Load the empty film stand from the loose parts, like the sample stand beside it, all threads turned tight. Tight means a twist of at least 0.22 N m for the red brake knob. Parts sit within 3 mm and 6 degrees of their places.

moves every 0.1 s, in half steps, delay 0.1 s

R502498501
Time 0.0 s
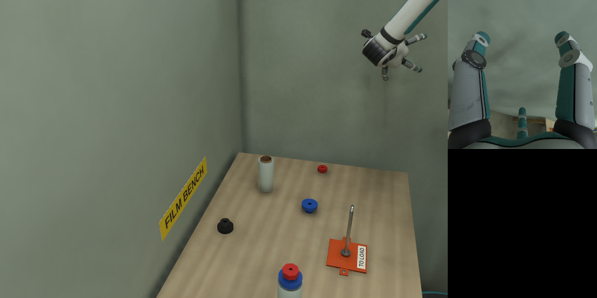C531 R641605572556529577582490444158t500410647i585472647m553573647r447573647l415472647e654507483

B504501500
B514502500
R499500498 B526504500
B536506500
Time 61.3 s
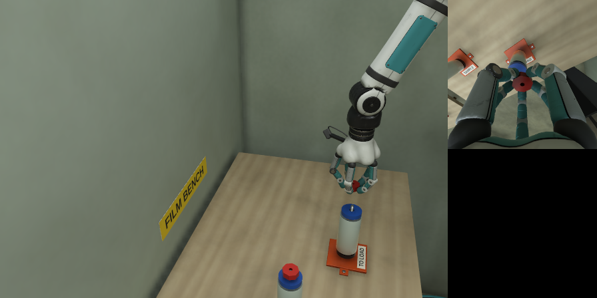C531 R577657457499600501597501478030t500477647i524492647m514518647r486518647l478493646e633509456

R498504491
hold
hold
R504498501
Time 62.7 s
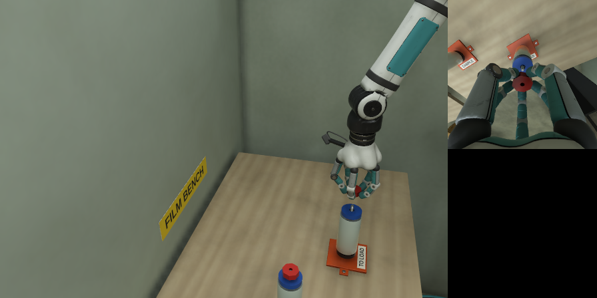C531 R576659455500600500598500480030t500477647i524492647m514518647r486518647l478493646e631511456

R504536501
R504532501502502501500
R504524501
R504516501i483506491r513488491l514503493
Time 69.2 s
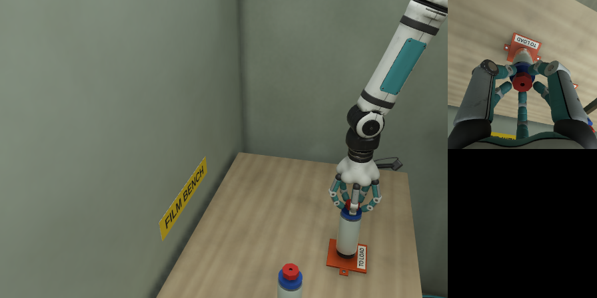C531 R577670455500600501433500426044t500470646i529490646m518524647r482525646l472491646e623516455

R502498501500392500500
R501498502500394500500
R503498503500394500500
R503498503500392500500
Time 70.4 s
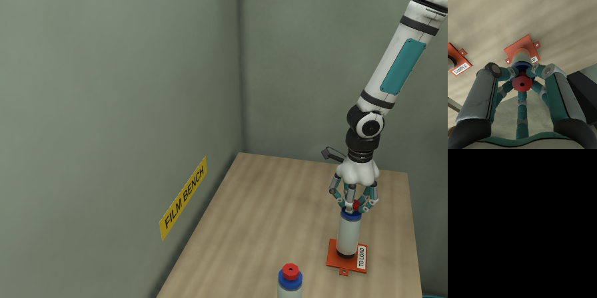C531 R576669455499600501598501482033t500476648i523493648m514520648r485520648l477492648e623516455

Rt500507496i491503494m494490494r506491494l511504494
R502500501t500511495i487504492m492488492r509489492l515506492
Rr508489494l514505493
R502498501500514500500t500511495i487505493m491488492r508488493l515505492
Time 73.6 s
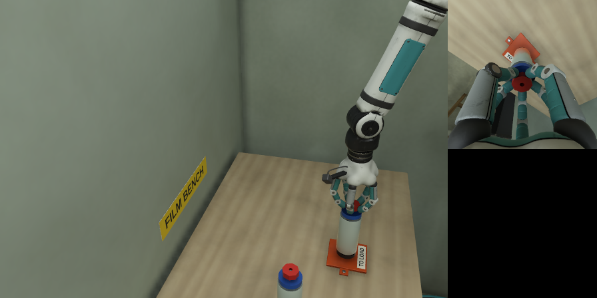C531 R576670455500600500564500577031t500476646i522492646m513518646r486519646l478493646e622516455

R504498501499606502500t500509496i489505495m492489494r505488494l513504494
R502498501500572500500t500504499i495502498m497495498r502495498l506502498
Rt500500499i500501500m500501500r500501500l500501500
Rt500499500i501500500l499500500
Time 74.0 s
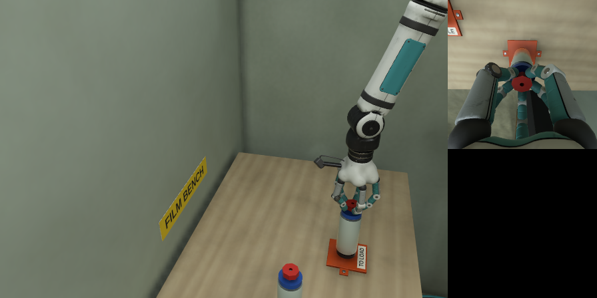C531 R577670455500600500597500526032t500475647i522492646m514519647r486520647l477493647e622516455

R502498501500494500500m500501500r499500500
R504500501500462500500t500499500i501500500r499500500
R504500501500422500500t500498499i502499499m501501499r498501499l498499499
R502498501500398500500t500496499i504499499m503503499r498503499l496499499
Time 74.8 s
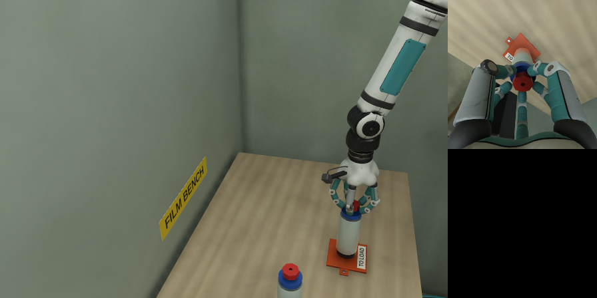C531 R577670455500600501533500595042t500470646i528491645m516523646r483523646l472491646e623516455

R502498501500392500500
R502498501500392500500t500500501
R501498502500394500500
R501500502501394498500
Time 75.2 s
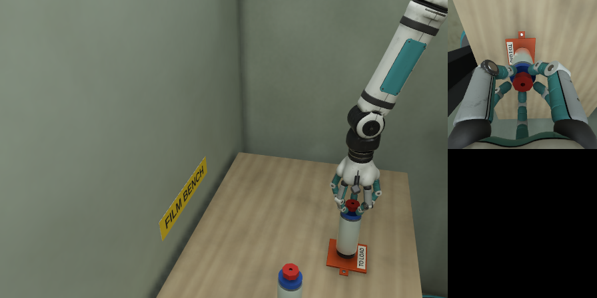C531 R577670455499600500456499590043t500471646i529490647m518524646r483524646l471491647e623516455

R501500502501392498500
R502498501500392500500
R504498501500392500500
R504498501500392500500
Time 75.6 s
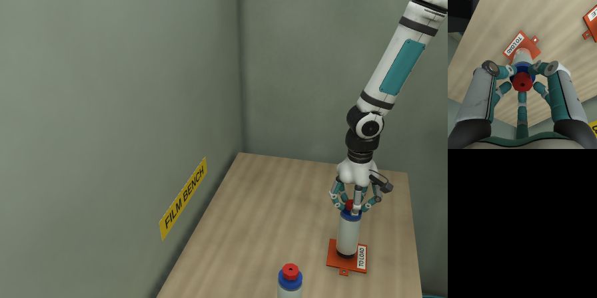C531 R577670455500600500405500531043t500471647i529490647m518524646r483524646l471491647e623516455

R501498502500394500500
R501498502500394500500
R501500502500392500500
R502500501500392500500
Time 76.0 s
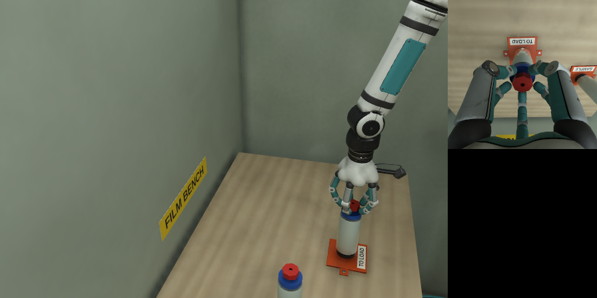C531 R577670455500600500411500454043t500471647i529490647m518524646r483524646l471491647e623516455

R502498501500394500500
R502498501502394501500
R501498502502392501500
R501498502501392498500
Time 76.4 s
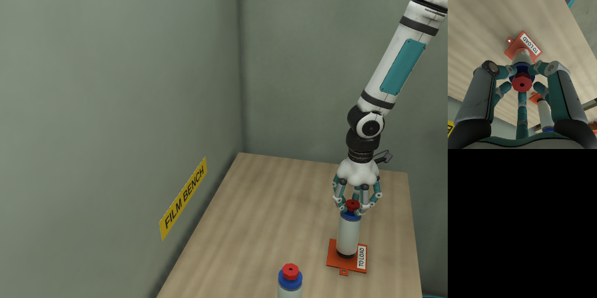C531 R577670455499600501470500405043t500471647i529490647m518524646r483524646l471491647e623516455

R501498502501392498500
R502498501500392500500
R502498501500394500500
R504498501500394500500
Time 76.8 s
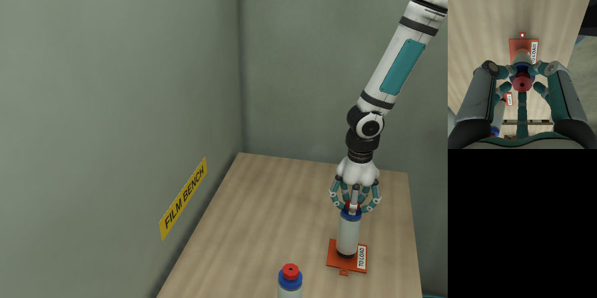C531 R577670455500600501547501412043t500471647i529490647m518524646r483524646l471491647e623516455

R501500502500392500500t500504500i497501500m499498500r502498500l504501500
R501500502500392500500t500508500i494502500m497495500r504495500l507502500
R501498502500414500500t500510500i491503500m495492500r506492500l510503500
R504498501500454500500t500501499i490503500m493491500r504494500l506502499
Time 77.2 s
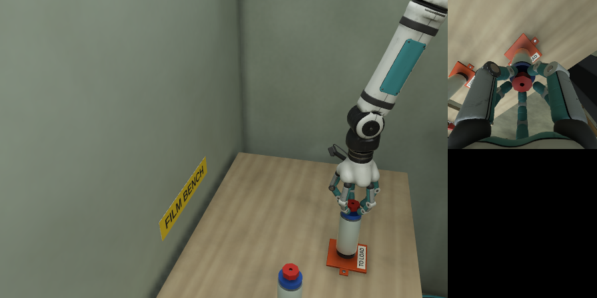C531 R576670455500600501595500470036t500475647i525492647m516522646r485521647l475492647e622516455

Rt500499499i495502500m500501500r500500499l501501499
Rt500507497i496502497m497496497r504496497l507503496
R502500501t500513496i491504494m494492495r507492495l513506494
Rt500516494i485505491m491487492r511487492l518508491
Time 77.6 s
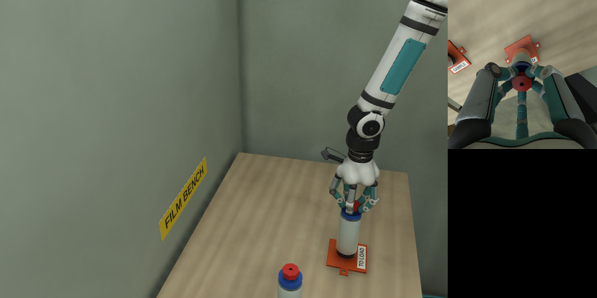C531 R576670455500600501598501482033t500476647i522492647m515520647r486519647l477491647e623516455

Rt500514494r510486492l517507491
R504498501500520500500m490487492
R504498501500562500500l516506492
R504498501500594500500r509486492
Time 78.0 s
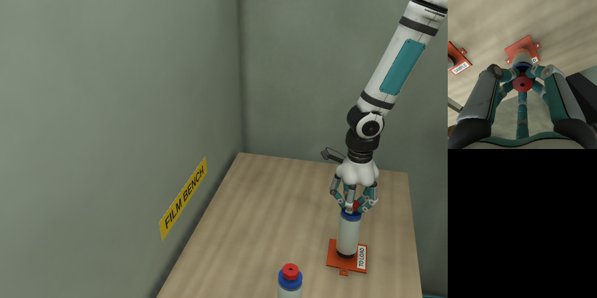C531 R576670455500600501596501472031t500477647i522493647m515520646r487519646l478492647e622516455

R504498501500606500500
R504498501500608500500
R504498501499608502500
R504498501499608502500
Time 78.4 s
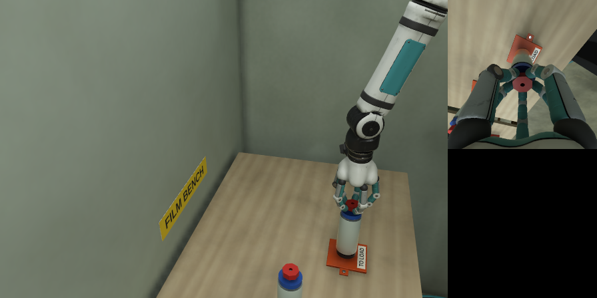C531 R576670455500600501550501413031t500477647i522493646m515520646r487519646l478492647e622516455

R504498501498608499500
R504498501498606499500
R504498501500606500500
R502498501499606502500
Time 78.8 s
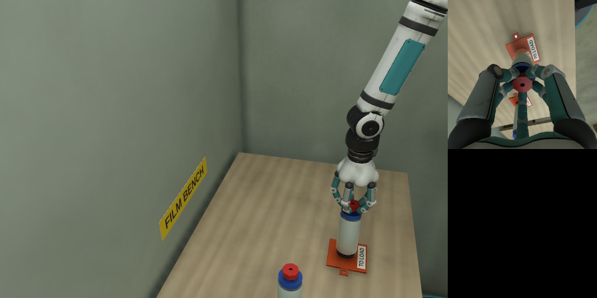C531 R577670455500600501474501404031t500477647i522493646m515520646r486519647l478492647e622516455

R502498501499606502500
R502498501500606500500
R502498501500606500500
R502498501499606502500
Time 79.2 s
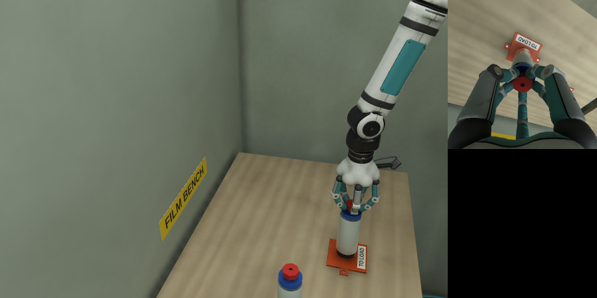C531 R577670455500600501413501450031t500478647i522493646m515520646r487519647l478493647e622516455

R502498501499606502500
R502498501498606501500
R501498502499606502500
R501498502499606502500
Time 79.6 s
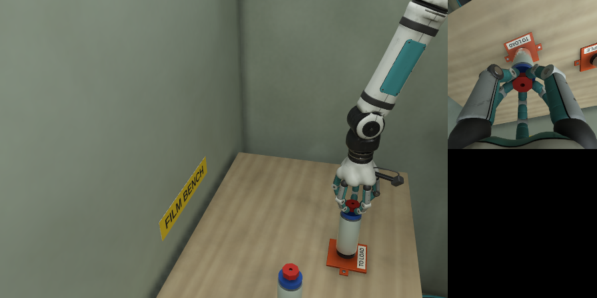C531 R577670455500600500403500526031t500478647i522493646m515520646r487519647l478493647e622516455

R501498502499606502500
R501498502499606502500t500512494m489488492r508485492l516506492
R501498502500606500500
R501498502500606500500
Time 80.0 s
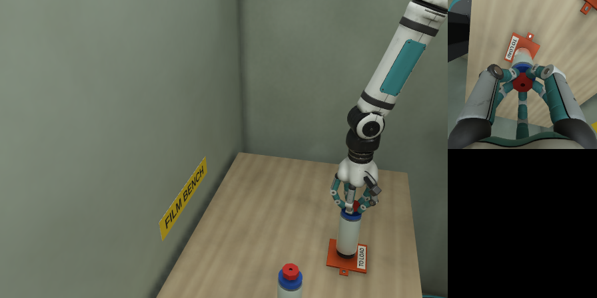C531 R577670455500600501450499586031t500478647i522493646m515520647r487519647l478493647e622516455

R503498503499606502500
R503498503499606502500
R503498503500606500500
R503498503500606500500
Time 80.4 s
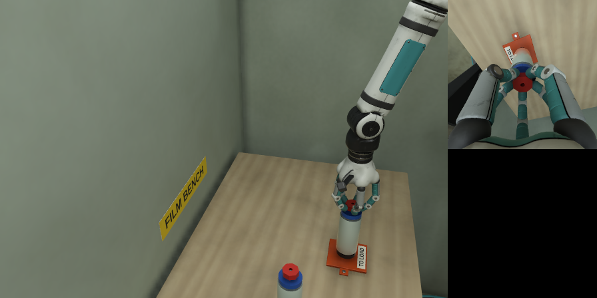C531 R576670455500600500525500597031t500478647i522493646m515520646r486519647l478492647e622516455

R503500503499606502500
R503498503499606502500
R503498503500606500500
R504500501500586500500t500507497i491502496m493493496r505492496l509504496
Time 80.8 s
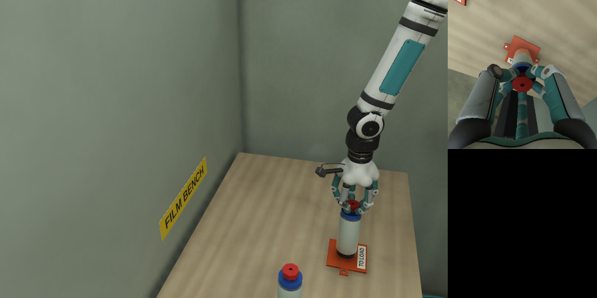C531 R576670455499600500586500551031t500477647i522493646m515520646r486519647l478492647e622516455

R504498501500544500500t500501500i499500500m499499500r501499500l501500500
R506498502500510500500t500499500i501500500m500501500r500501500l499500500
Rm500501500r499501500
R504500501500478500500t500500499i500500499m500501499l499500499
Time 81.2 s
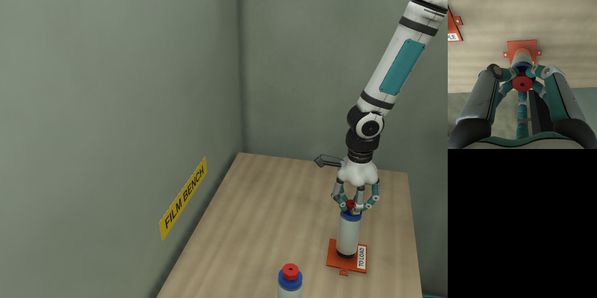C531 R576670455499600500597501524035t500475648i524492647m516521647r486520647l477491648e622516455

R504500501501436498500t500500499i501500499m500501499
R503500503502404499500t500496499i504499499m503504499r497503499l496499499
R501498502500394500500t500493499i506497499m503504500r497504499l494499499
R502498501500392500500i505497500r497503500l495499500
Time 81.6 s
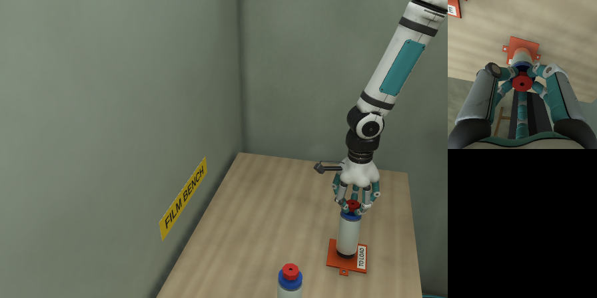C531 R577670455500600501573499568039t500473647i526492646m517523646r484522646l474491647e622516455

R502498501500392500500t500498500i502499501m500500501l498500501
R502498501500392500500t500501500l500501500
R501498502500394500500i499500500
R501500502500394500500
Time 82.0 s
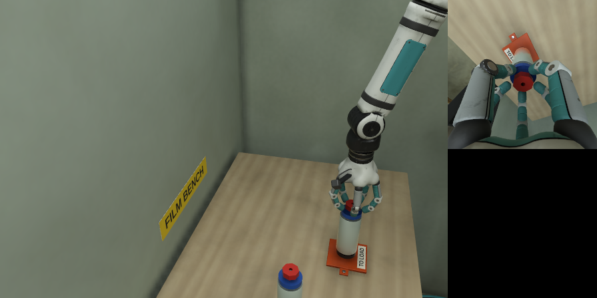C531 R577670455500600501503499600045t500469647i530490647m518524647r482524647l471491647e622516455

R501500502501392498500i499500500
R501498502501392498500
R502498501500392500500
R502498501500394500500
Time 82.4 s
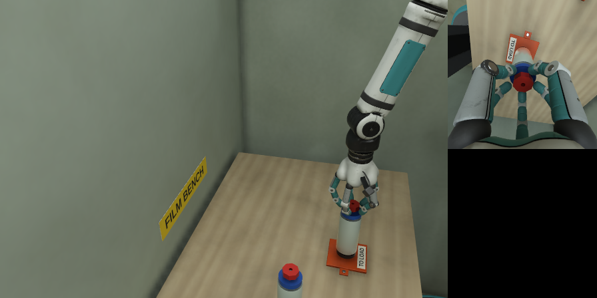C531 R577670455500600501431499572044t500470646i529490647m517524647r482524647l472491646e622516455

R502498501500394500500
R501498502500392500500
R501498502501392498500
R501498502501392498500
